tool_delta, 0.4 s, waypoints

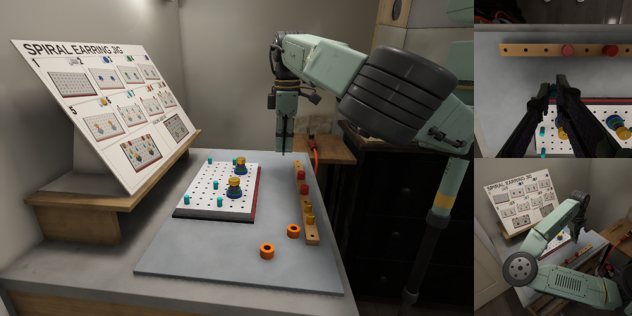R 125 236 666, 1 100 0, -14 0 -99, 9. Base. Camera 345, 0 38 92, 100 1 0

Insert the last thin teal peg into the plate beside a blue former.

R358542496499499500491 B500500500
